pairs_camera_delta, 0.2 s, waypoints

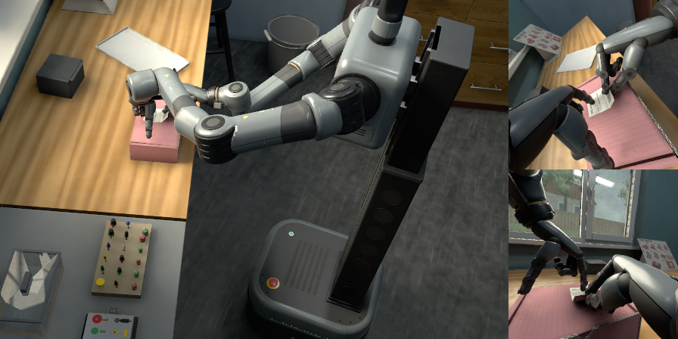R -263 -181 1802, -75 60 27, -62 -78 0, 0, tips 16 38 124, 24 49 124, 6 44 69, -13 41 61. L -318 -141 1759, -9 77 64, 20 64 -74, 70, tips 17 13 122, 29 -103 124, 6 -44 75, -13 -40 66. Base. Camera 2095, 11 -66 -74

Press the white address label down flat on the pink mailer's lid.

R: position x=-1 y=+0 z=+1 rotation rx=+0.0 ry=+0.1 rz=+0.0 thumb thumb_x=+0 thumb_y=+3 thumb_z=-1 index index_x=+0 index_y=+2 index_z=+0 middle middle_x=+0 middle_y=+0 middle_z=+0 ring ring_x=+0 ring_y=+0 ring_z=+1 | L: position x=-1 y=+6 z=+2 rotation rx=-1.2 ry=+0.2 rz=-0.3 grip=-16 thumb thumb_x=+0 thumb_y=+0 thumb_z=+0 index index_x=-1 index_y=+13 index_z=+3 middle middle_x=+0 middle_y=+0 middle_z=+0 ring ring_x=+0 ring_y=+1 ring_z=+0 | base forward=+0 left=+0 turn_left=+0.0
